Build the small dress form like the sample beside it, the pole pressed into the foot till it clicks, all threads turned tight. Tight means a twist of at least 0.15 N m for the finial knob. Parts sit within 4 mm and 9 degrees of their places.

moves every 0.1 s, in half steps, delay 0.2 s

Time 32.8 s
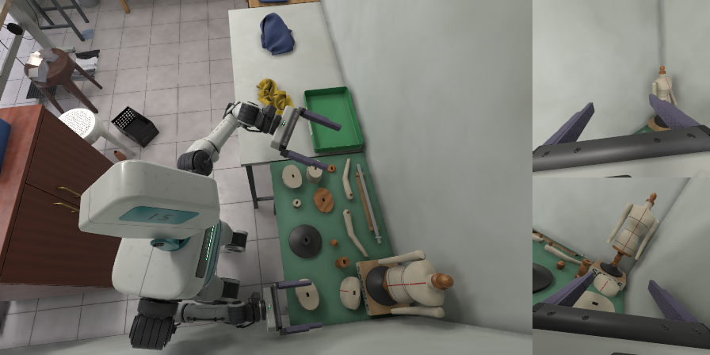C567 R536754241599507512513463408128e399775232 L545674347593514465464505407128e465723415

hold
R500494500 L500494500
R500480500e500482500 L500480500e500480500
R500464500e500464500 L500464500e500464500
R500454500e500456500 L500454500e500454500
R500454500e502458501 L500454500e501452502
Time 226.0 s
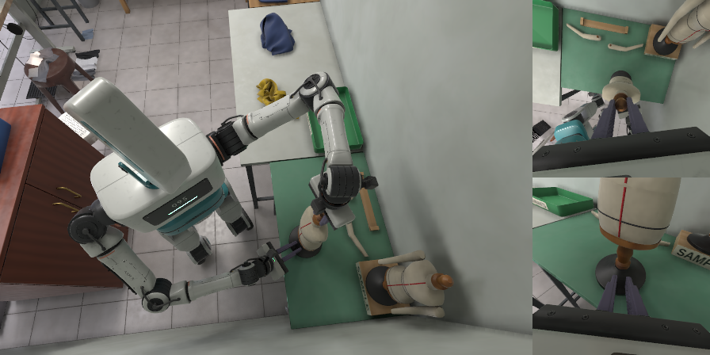C567 R525782293569558543553500415019e406737247 L534691299500600500511500401026e533645371

L502502499500610500500
L502502499502610499500
L502502501501612498500e507512496
L502502501499612498500
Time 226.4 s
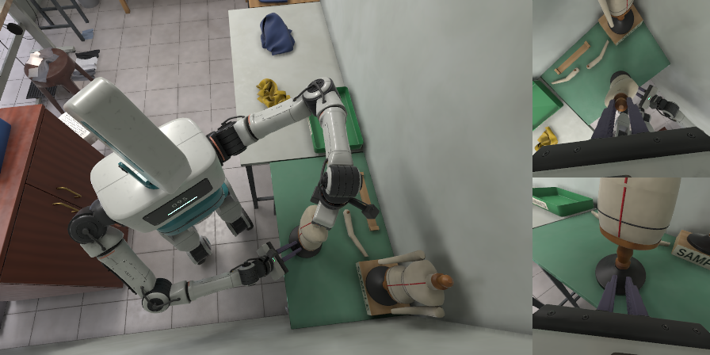C567 R525782293569558543553500415019e406737247 L534691299500600500442500418026e535649370

L502502499500612500500
L502502499502612499500e507510494
L502502501502612499500e499500498
L502502501501612498500e498496501
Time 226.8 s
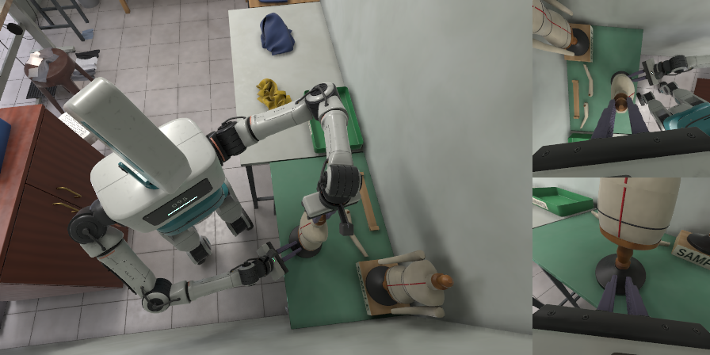C567 R525782293569558543553500415019e406737247 L534691299500600499401500488026e537652369

L502500499501612498500
L504500499500612500500e498496501
L504500501500612500500
L502500501499614498500e502504499
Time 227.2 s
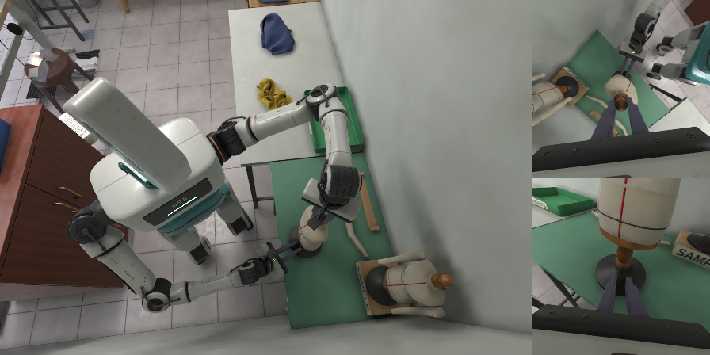C567 R525782293569558543553500415019e406737247 L534691299500600500432500573026e537651369

L502500499500614500500e498496501
L502500499500612500500
L502500499499614498500e501504498
L502502501501614498500e498496501
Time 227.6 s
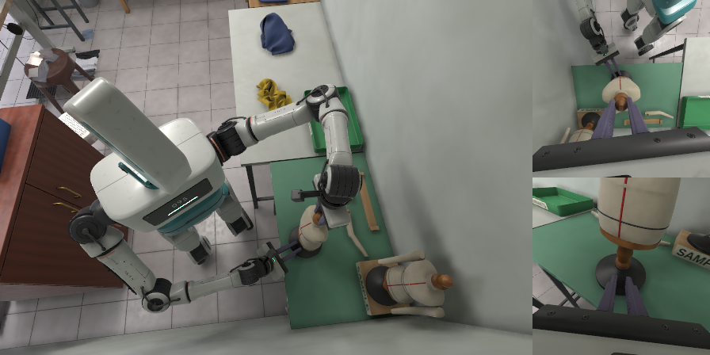C567 R525782293569558543553500415019e406737247 L534691299500600500497500600027e537652369

L502502499502614499500e498496501
L502502499502614499500
L502502499500614500500
L502502501500608500500e505510496
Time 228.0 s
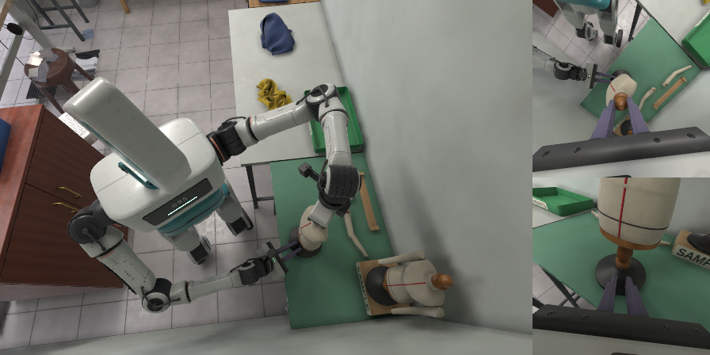C567 R525782293569558543553500415019e406737247 L534691299501600500579500561027e537652369

L502502501500568500500
hold
hold
L502502499502504499500
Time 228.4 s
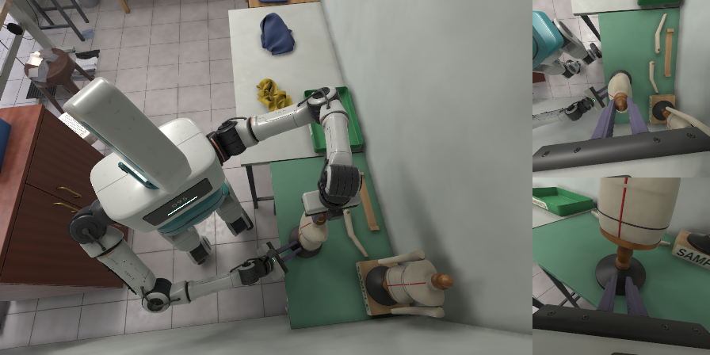C567 R525782293569558543553500415019e406737247 L534691299500600499599500516026e538654369

hold
hold
L504502499500504500512
hold
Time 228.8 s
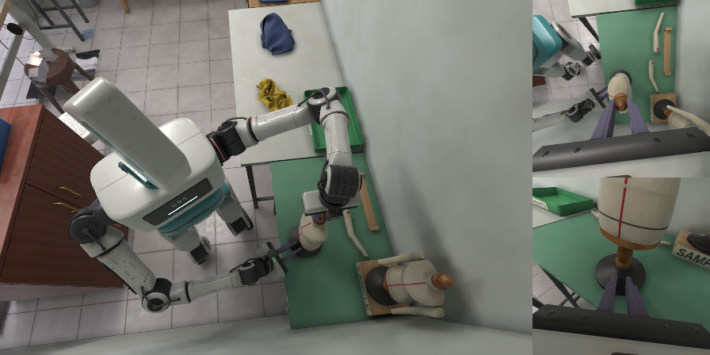C567 R525782293569558543553500415019e406737247 L534691299500600500599500516026e538653368

hold
hold
L502500499
hold
hold
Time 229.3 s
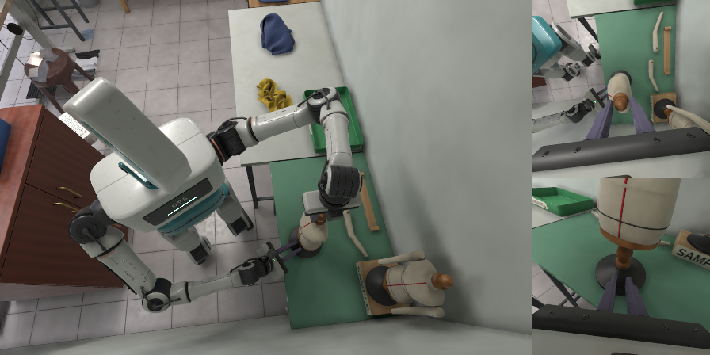C567 R525782293569558543553500415019e406737247 L534691299501600500599499514038e538653368

hold
R495488495 L502472499500500500508
R487464491 L502442501500498500513
R485442490 L501434502499486502500e481464493
R482444488 L501444502497472505500e478462504
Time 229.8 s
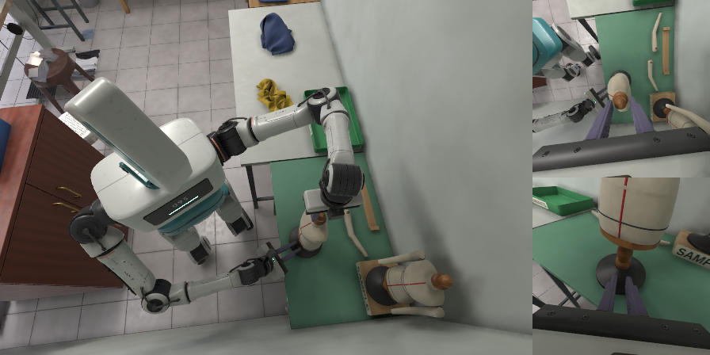C567 R524778292568559543553500415019e405736245 L535685299500600500599500515039e537651367

R490466494 L505464505496464507500e486476508
R498490499 L507482504494462510500e495494512
R500500500 L509490504494460510500e499502513
L509492504494458510500e501502512
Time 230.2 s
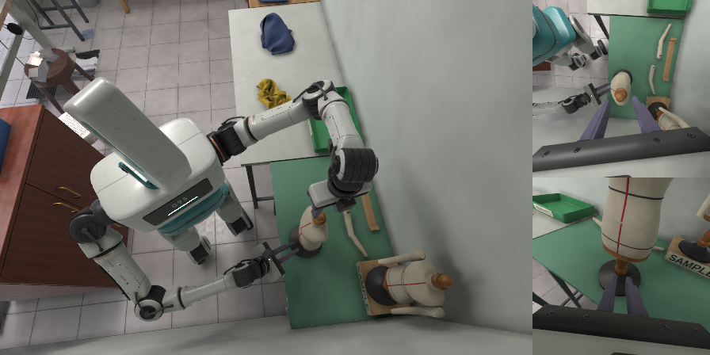C567 R522771291568559543553500415019e403733242 L536677300495600496592506538051e534646368

L509494502494458510500e502504514
L509496504496460509500e502504514
L511498503497460511500e502506516
L513498503495460512500
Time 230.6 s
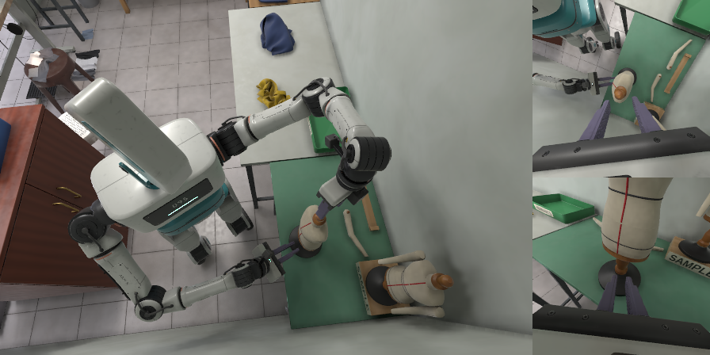C567 R522771290568559543553500415019e403733241 L538675301490599490572515567051e534647371

L513500503494460510500
L513502503496460509500
L513504503496460509500
L516508504495458512500
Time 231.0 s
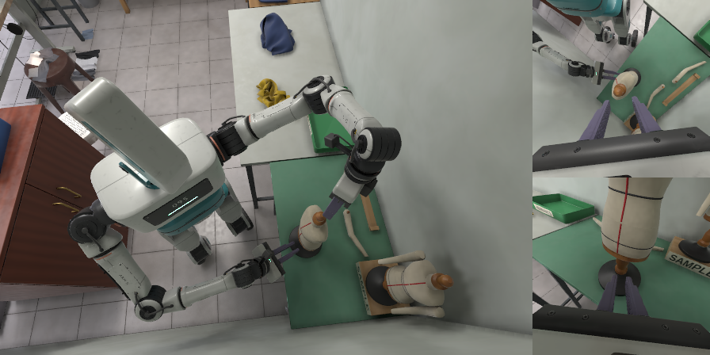C567 R522771290568559543553500415019e403733242 L541675301486597482547522585051e535649375

L516510504495458512500
L516512504497460511500
L517512502496460509500e500512523
L519516501496460509500e499512525
